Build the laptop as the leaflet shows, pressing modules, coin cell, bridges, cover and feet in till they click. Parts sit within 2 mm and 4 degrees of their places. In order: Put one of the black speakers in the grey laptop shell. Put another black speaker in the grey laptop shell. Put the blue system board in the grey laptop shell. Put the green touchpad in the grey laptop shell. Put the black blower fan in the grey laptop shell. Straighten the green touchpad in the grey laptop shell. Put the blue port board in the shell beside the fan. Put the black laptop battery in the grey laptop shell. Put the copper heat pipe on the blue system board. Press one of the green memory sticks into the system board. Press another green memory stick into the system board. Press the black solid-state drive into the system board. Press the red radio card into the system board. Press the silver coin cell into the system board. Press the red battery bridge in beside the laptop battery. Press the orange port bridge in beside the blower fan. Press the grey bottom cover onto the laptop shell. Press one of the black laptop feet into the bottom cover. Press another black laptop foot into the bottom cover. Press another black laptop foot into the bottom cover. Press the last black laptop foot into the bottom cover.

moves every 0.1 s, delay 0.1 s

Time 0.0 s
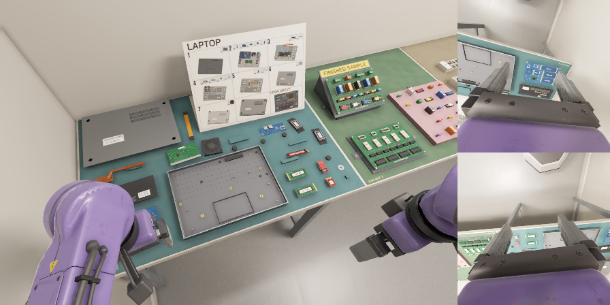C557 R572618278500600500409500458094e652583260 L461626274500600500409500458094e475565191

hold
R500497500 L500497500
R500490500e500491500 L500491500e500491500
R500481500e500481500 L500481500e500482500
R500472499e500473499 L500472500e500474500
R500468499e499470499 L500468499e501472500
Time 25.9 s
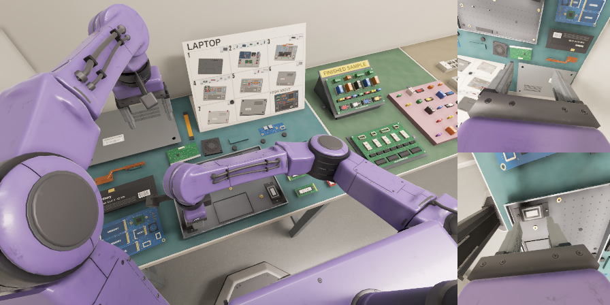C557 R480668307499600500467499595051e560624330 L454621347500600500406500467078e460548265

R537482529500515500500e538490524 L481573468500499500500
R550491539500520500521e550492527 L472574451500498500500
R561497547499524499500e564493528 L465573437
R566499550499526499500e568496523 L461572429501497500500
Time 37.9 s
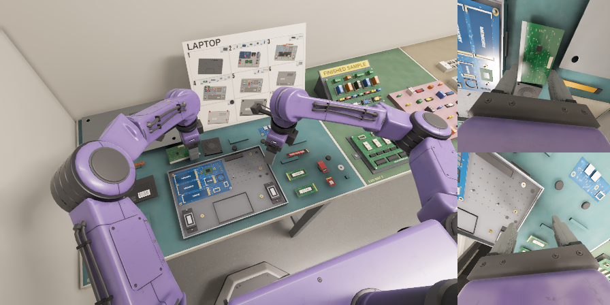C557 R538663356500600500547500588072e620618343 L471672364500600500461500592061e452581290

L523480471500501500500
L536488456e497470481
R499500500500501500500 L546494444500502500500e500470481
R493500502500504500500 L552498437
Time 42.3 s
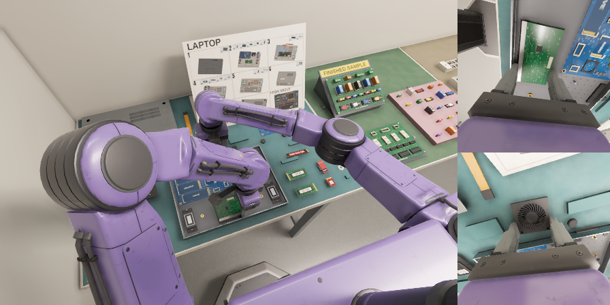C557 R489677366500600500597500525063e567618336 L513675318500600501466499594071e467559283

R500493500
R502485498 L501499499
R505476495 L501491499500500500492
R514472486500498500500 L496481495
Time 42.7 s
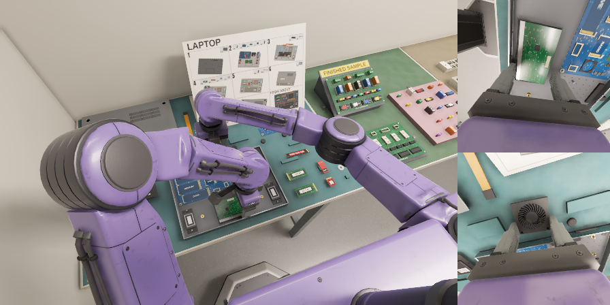C557 R489675366500600500597500525063e568616337 L513675318500600500466500594071e467559283

R530473469500496500500e544489519 L483471485
R545481453499495500500e562493521 L469469474
R555491444499494500500e569499517 L457474465
R553501446498494499500e560501511 L457482465e459489455
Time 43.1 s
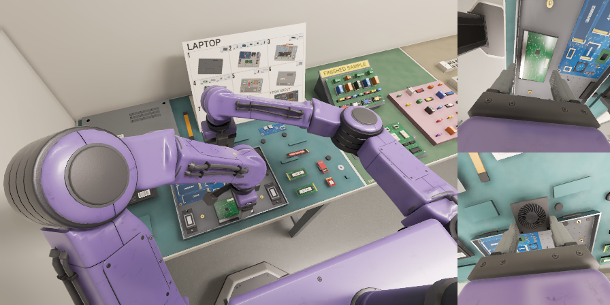C557 R499666357499600501596501529063e585613344 L507666313500600501466499594063e458553272

R539508460e541504505 L469491475e472494469
R523512476 L484497487499500500504
R510512489499499499500
R504510497
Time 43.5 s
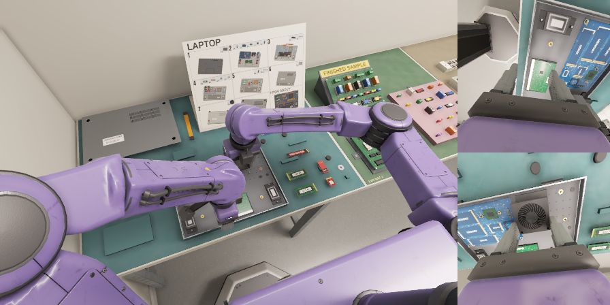C557 R512668345500600500594500533063e596614345 L498663304500600501466500594067e451552263

hold
hold
hold
hold
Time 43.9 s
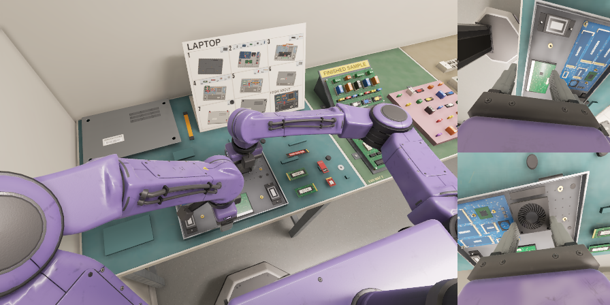C557 R512670344500600500594500534063e596615345 L498663305500600500466500594067e451552263

hold
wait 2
R500502499
R500505499
R500510499
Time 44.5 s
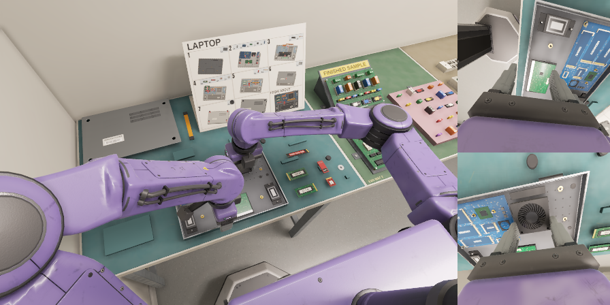C557 R512671344500600500594500534063e596615345 L498663305500600500466500594067e451552263

R500513499
R500516500
R500517500
R500519500 L500501501
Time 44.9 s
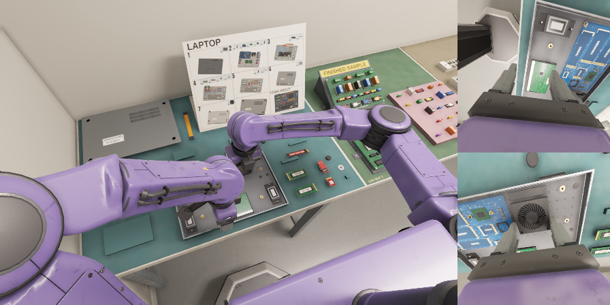C557 R512673344500600500594500534063e596616345 L498663304500600500466500594067e451551263

R500517500e501513498
R500514500
hold
R501513500
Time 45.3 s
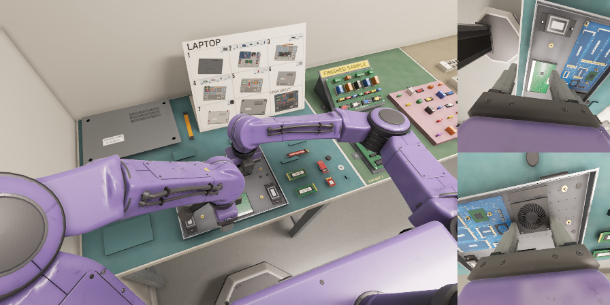C557 R512675344500600500594500534063e596618345 L498663304500600500466500594067e451551264

R501511500
R501506500
R501501500
R501500500
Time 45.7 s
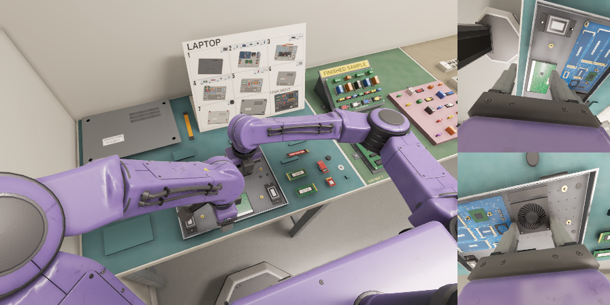C557 R512675344499600500594500534063e596618345 L498663304500600500466500594067e451552264

hold
hold
hold
R500500500500500499510
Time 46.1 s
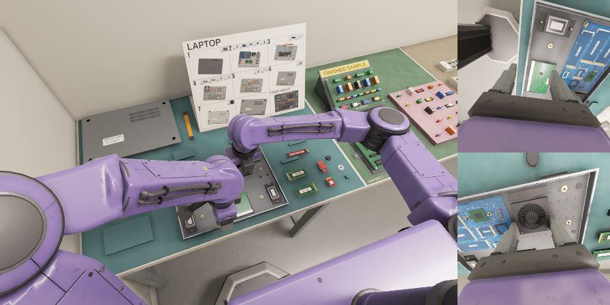C557 R512675344500600500594500534063e596617345 L498663305500600500466500594067e451552263

R500500500500500499505
hold
R500500500
R500497500
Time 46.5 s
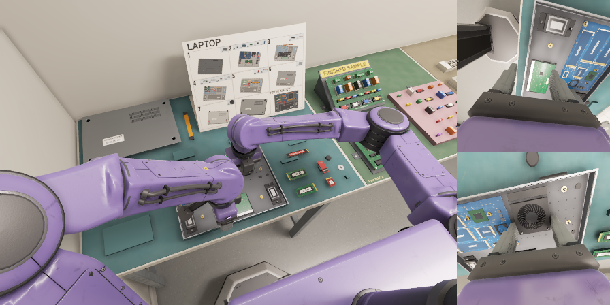C557 R512675344500600500594500534068e596617345 L498663305500600500466500594067e451552264

R500491500
R501484500 L502501502500500500460
R501477501e501490501 L504504505500500500460
R507477510 L508508510500500500460
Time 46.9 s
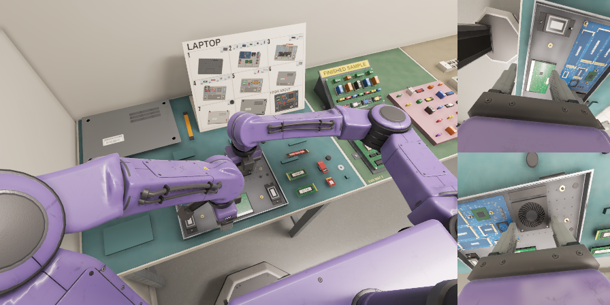C557 R513670344500600501594500534068e596615345 L498664306500600500466500594027e451552264

R517482523 L513512517500500500463
R530490540 L517515522
R541495554e533502499 L519517525
R547498563499500500518e533504498 L517517522
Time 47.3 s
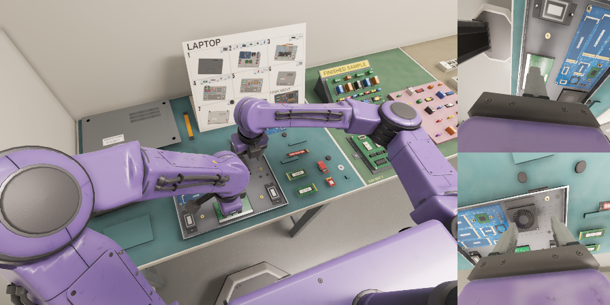C557 R520666355500600500594500534068e603613346 L502668312500600500466500594000e456554273

R550500566e530505497 L513515516
R550500567500500500500e527503496 L507513509
R550500566e521504496 L503512504
R546503560e514505497 L501511501
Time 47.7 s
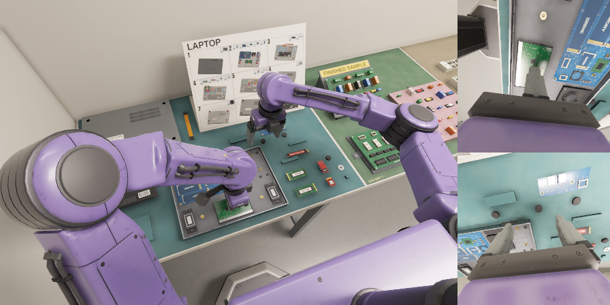C557 R537666380500600499594500534086e612614345 L506673316500600500466500594000e460558279

R539508550e508506498 L500510500
R527513535e504508498 L500507500
R514516519
R505515508
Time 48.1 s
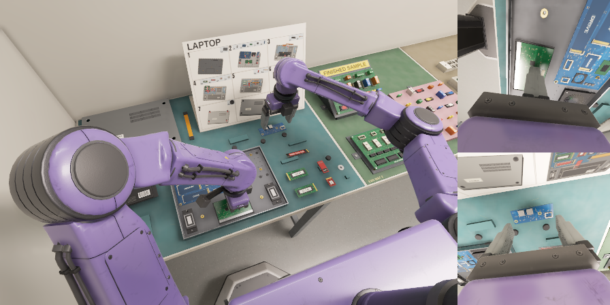C557 R545669391500600499594500534086e614617344 L506675316500600500466500594000e461558280

R501512502 L500503499
R500508501 L500503498
hold
L500503497
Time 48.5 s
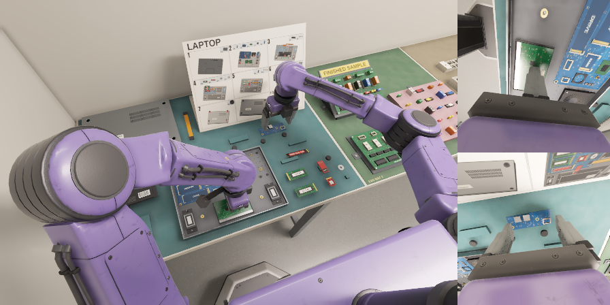C557 R545672392500600500594500534086e614618344 L506675316500600501466500594000e461558280

hold
L500500498
R500500500 L500490499
L500482500
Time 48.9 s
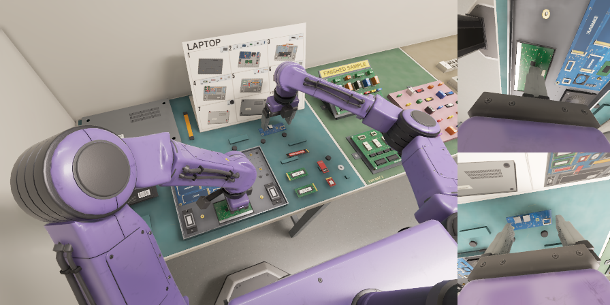C557 R545672392500600500594500534086e614618344 L506675316500600500466500594000e461558280

L500474499
L501477499
L500484500
hold
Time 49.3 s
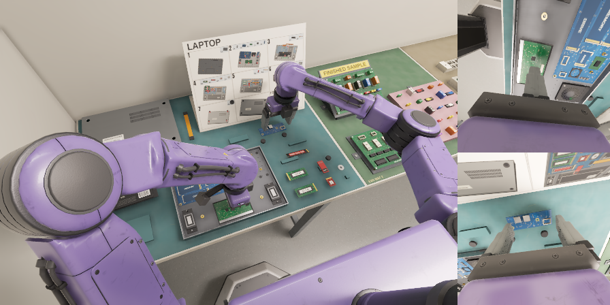C557 R545672392500600500594500534086e614618344 L506667315500600500466500594000e459555275

hold
hold
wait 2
R499501500
R499504500
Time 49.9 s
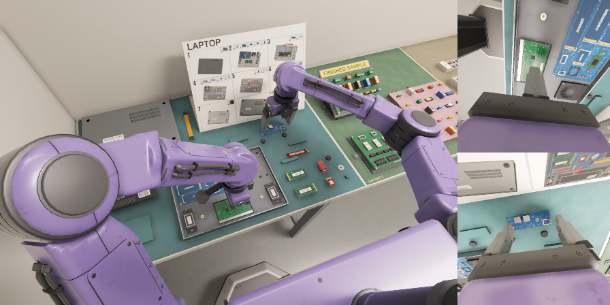C557 R545672392500600500594500534086e614618344 L506667315500600500466500594000e459555275

R499509500500499500500
R499513500
R499514500
R499512500
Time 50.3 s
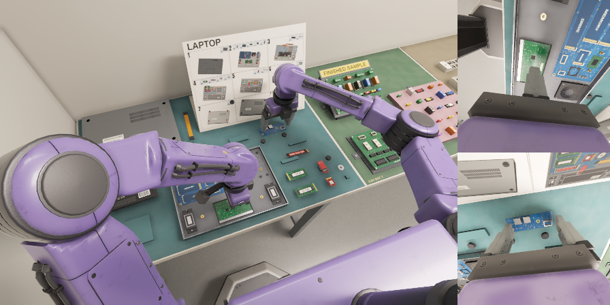C557 R545676392500600500594500534086e614619344 L506667315500600500466500594000e459555275

hold
hold
hold
R500501500500500500487
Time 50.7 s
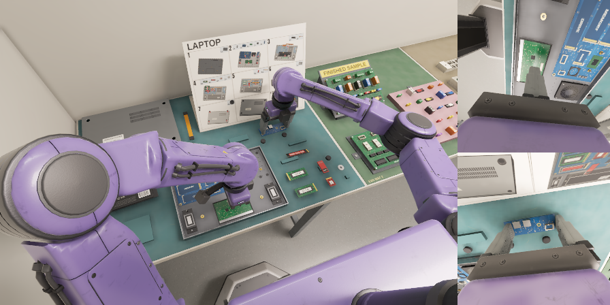C557 R545678392500600500594500534086e613620344 L506667315500600500466500594000e459555275

hold
hold
hold
R501500500500500500495
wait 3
R500494500 L501496500500500500540
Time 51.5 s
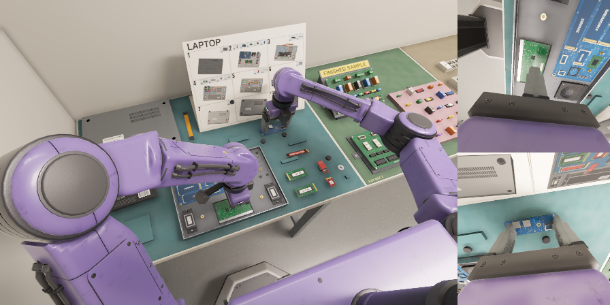C557 R545678392500600500594500534077e614620344 L506667315500600500466500594000e459555275

R500487500 L500492500500500500540
R499478499500501500500e501492501 L500489501500501500540
R499472497500503500500e502490501 L498489503500504500533
R496472490500510500500 L493492511500513500500
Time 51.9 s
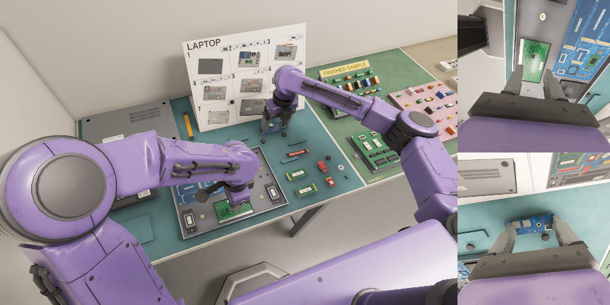C557 R545672392500600500594500533077e614618344 L506664316500600500467500594067e458554274

R492476483500519500500 L487496520500523500500e479517505
R487486471500532500500 L481499531500535500500e472527509
R483493463500541500500 L476500539500543500500e470533511
R481498457499548500500 L473500544500549500500e472535512
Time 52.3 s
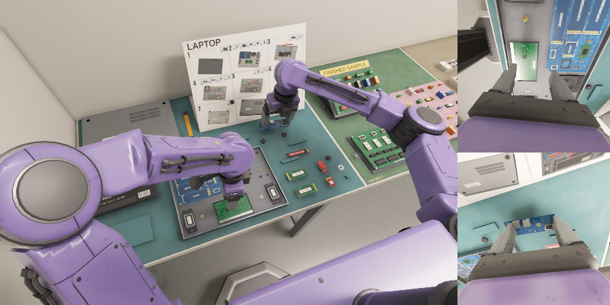C557 R542666384500600501600500504077e616614345 L500663324501600500500500600067e450561275

R480499454499551500500 L472500546501551500500e476536512
R479500453499552500500 L472500546501552500500e480535512
R479500452499552500500 L472500546501552501500e484535512
R479500452499552500500 L472500546501552501500
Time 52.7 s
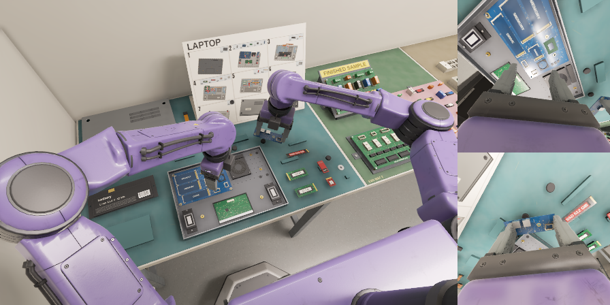C557 R537666371500600501589500455077e616609345 L492663337501600499549500587067e443573279

R480500453499551501500 L473500544501550500500
R482501458499547500500e490486502 L477500538501543500500
R485503465499539500500 L482500530501534500500
R489506476499527500500 L489500519501522500500
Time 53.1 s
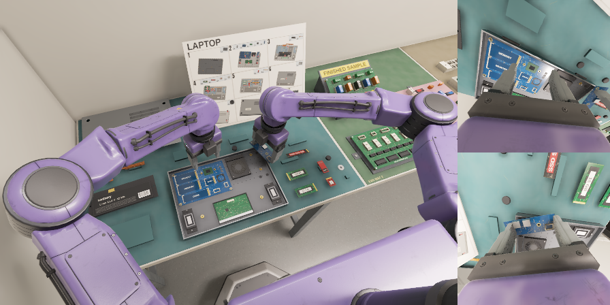C557 R531666356500600500551500414077e613604345 L482663350500600499587500549067e441582283

R494509486500516500500 L495500510500512500500
R498510494
R499511497
R500508499
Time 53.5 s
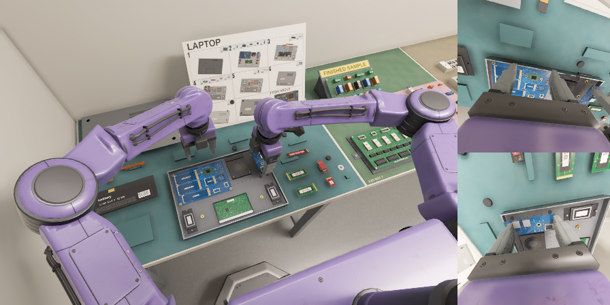C557 R529669351500600500534500406077e612604345 L480663354500600499594500535067e441583284

R500505500 L500500500
hold
hold
hold
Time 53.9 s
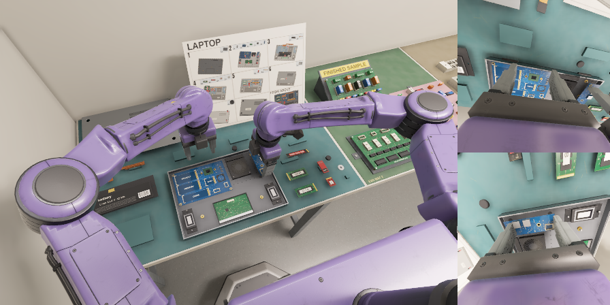C557 R529671351500600500534500406077e612604345 L480663354500600499594500535067e441583284

R500501499500500501500
R500503499
R500507499
R500510499
R500511499
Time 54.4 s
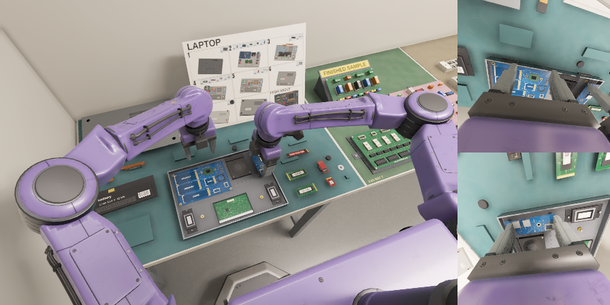C557 R529672351499600500534500406077e612605345 L480663354500600499594500535067e441583284

R500510500
R500507500
hold
hold
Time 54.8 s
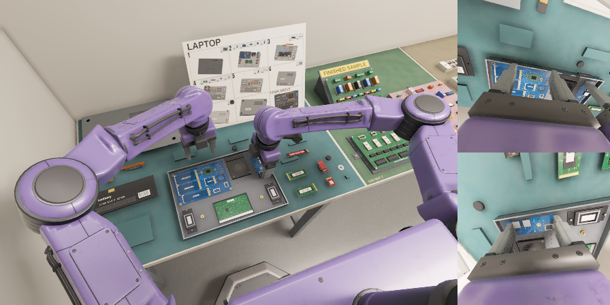C557 R529675350499600500534500406077e612606345 L480663354500600499594500535067e441583284

hold
R500501500500500500510
R500500500500500500504 L500500500500499500500
R500495502e501502501 L499500500500498500500
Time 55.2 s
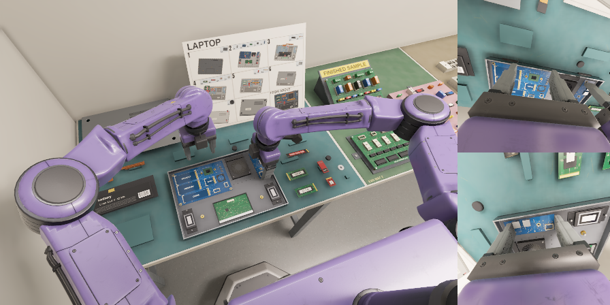C557 R529675350499600500534500406085e612606345 L480663354500600500594500535067e441583284

R500488502 L498500500500495500500
R505478503 L496500498500491500500
R511470506 L495499496501487500500
R521470511 L492499495500482500500
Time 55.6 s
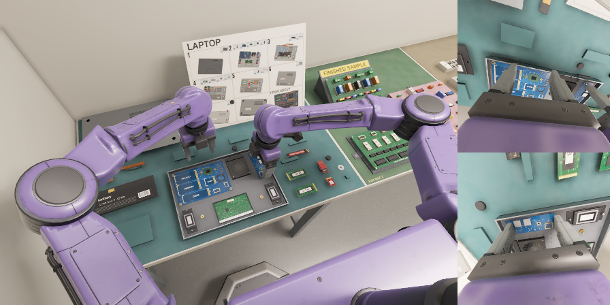C557 R529671351499600500534500406081e613604345 L479663354500600500591500541067e441583283

R528475515 L490500494500477500500
R524485513500500499500e521495494 L487500494500471500500e495493492
R516493508500500499460 L486500493500465500500e494492491
R506498503500500499460 L483500491500460500500
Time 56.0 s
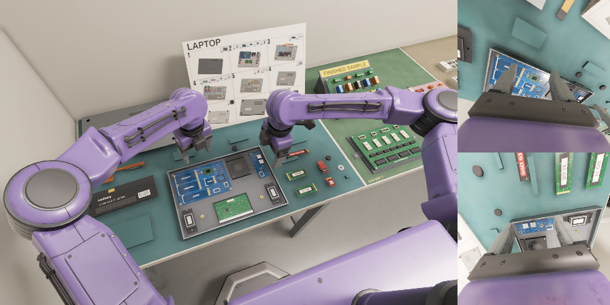C557 R537663356499600500534500406063e620601344 L476663351500600500573500568067e439580281

R502499501500500499474 L480500490500456500500
R500500500 L479500488500453500500
R500500500500500500500 L479500489500450500500
L479499488500449500500e497486487
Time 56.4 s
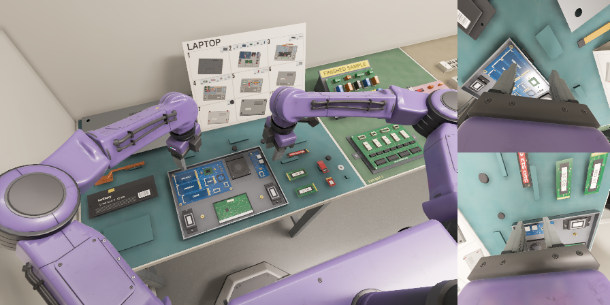C557 R538663356500600500534500406037e621601344 L469663348500600500529499596067e438575276

L478500489499448500500
L477500488499448500500
L477500488500448500500
L478500488500448500500
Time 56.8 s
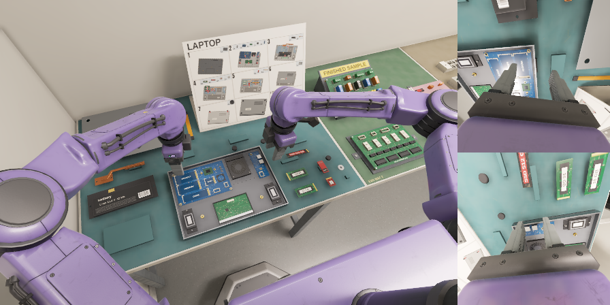C557 R538663356500600500534500406037e621601344 L462663344500600500470500595067e438571272

L478499488500448500500e502485488
L478499488500448500500e503486489
L478500488500448500500e504486490
L478500488500448500500e506485491
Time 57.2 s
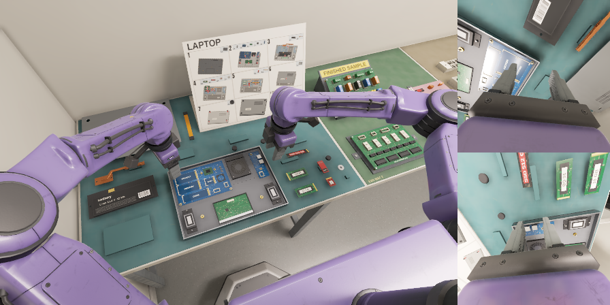C557 R538663356500600500534500406037e621601344 L456663340500600501427500568067e439565268

L478500488499448500500
L478500488499448500500
L478500489500448500500
L477500489500448500500
